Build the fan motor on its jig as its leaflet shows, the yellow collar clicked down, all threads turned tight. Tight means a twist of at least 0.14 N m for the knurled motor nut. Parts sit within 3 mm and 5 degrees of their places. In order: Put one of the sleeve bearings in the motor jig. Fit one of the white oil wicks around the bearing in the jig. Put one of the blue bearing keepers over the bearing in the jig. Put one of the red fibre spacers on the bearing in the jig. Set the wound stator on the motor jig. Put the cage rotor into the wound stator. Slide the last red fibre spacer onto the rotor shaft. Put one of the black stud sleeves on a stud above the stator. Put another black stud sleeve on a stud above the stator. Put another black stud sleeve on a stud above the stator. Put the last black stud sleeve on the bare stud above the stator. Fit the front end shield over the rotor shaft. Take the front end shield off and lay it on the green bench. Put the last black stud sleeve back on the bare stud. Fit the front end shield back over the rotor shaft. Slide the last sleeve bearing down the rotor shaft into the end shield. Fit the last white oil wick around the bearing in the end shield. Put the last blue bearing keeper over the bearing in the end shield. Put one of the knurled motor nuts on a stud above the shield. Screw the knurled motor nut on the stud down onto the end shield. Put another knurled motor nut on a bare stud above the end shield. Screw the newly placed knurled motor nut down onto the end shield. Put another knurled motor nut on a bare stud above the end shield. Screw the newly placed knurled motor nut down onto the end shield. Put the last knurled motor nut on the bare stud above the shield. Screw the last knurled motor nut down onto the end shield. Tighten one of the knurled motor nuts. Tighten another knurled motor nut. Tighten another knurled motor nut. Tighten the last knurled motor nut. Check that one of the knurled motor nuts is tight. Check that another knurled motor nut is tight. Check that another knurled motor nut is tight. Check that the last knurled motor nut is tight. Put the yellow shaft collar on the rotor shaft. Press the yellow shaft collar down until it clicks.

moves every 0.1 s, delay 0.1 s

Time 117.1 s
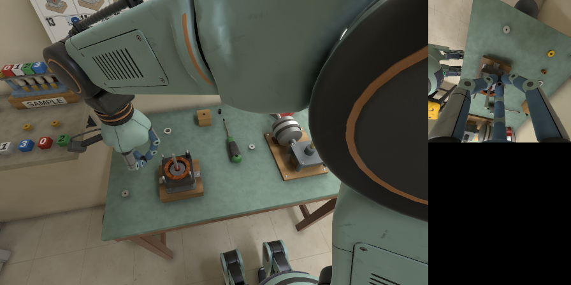C554 R464600318500600500501500600009t500488647i511506647m489506647e533513271

R517506520500507500500
R509511510
R503509503
hold
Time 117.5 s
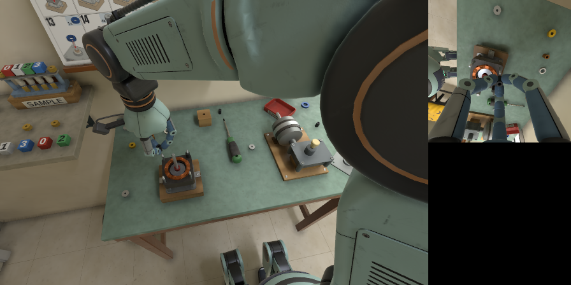C554 R469603323500600500507500600009t500488647i511506647m489506647e535514272

Rt500502499i498498499m504499498
hold
hold
R499504500
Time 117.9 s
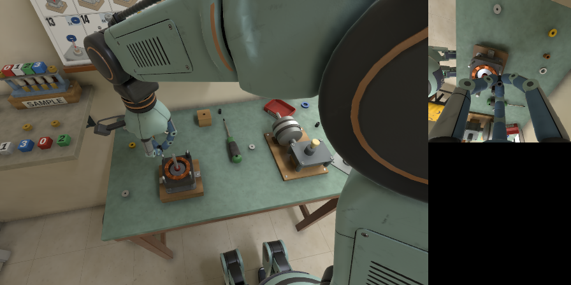C554 R469603323500600500507500600009t500488647i511506647m490506647e534514272

R499507500
R499507500
R500506500
R500505500
